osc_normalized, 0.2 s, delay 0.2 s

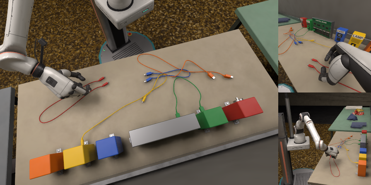R 420 -454 878, -1 51 -86, 100 1 0, 15, tips 24 41 155, 24 93 156, 9 62 105, -14 57 94, -31 56 85. Base. Camera 815 -380 1510, -29 16 -94, 60 80 -4

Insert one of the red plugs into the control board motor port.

[-0.003, 0.019, -0.009, 0.004, -0.006, 0.000, 0.79, 0.000, 0.000, 0.000, 0.000, 0.000, 0.000, 0.000, 0.000, 0.000, 0.000, 0.000, 0.000, 0.000, 0.000, 0.000, 0.000, 0.000, 0.000]
